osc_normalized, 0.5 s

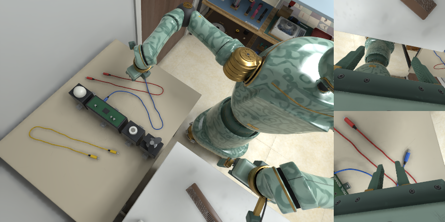R 280 -606 65, -8 -26 -96, -95 30 0, 27. L 502 -111 242, -14 -1 -99, -12 -99 2, 110. Base. Camera 648 -339 775, -37 -9 -92, -48 87 11

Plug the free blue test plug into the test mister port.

[-0.171, 0.085, -0.028, -0.005, -0.012, -0.553, 0.50, 0.000, 0.000, 0.000, 0.000, 0.000, 0.000, -1.00, 0.000, 0.000, 0.000]
